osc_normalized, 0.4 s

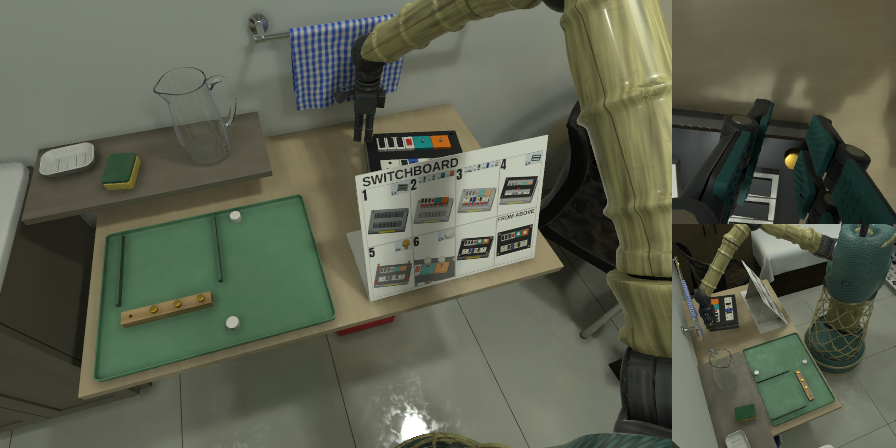R 751 -655 81, 0 1 -100, 45 -89 -1, 29. Base. Camera 367 64 800, 31 -47 -82, -83 -55 0

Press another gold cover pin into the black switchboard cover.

[0.000, 0.518, 0.008, 0.000, 0.000, 0.000, 0.47, 0.000, 0.000, 0.000]
